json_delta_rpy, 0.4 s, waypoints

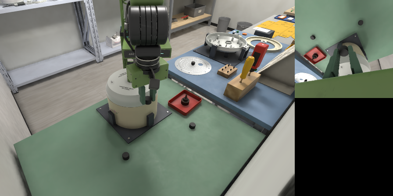R 923 10 200, 0 0 -100, 40 -92 0, 24. Base. Camera 1347 -14 585, -75 4 -66, 5 100 0

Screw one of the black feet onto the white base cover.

{"arm": {"position": {"x": -24.9, "y": -2.1, "z": 4.0}, "rotation": {"roll": 0.0, "pitch": -0.1, "yaw": 37.1}, "grip": 0.14}, "base": {"forward": 0.1, "left": -0.1, "turn_left": 0.0}}
